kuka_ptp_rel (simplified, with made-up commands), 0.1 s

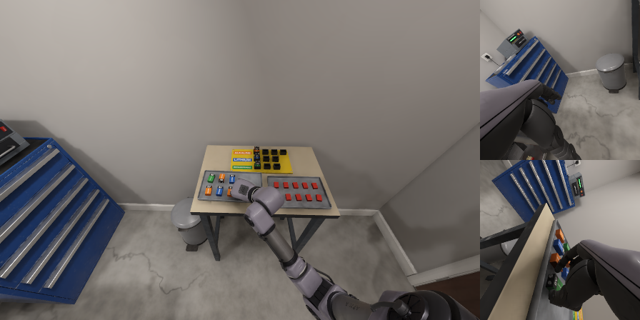R joints 6 9 119 4 -70 -37, 535 -338 28, 38 -43 -82, 85 51 13, 19, tips 15 23 124, 23 70 126, 5 43 74, -11 40 66, -27 38 59. L joints -5 11 132 8 -90 8, 414 302 -8, 0 0 -100, -100 0 0, 96, tips 15 12 123, 26 -105 124, 5 -106 125, -16 -106 122, -40 -102 103. Torso joints 388. Base. Head -41 45. Camera 221 -53 655, 53 -47 -70, -66 -75 0

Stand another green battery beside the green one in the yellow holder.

R: PTP_REL {A1 -1.34, A2 -1.47, A3 -0.22, A4 -2.46, A5 3.43, A6 -1.58}
R: GRIP(19.5)
R: SET_index({index_x 0.2, index_y -1.5, index_z -0.2})
L: PTP_REL {A1 -0.09, A2 0.12, A3 0.05, A4 0.07, A5 0.03, A6 0.08}
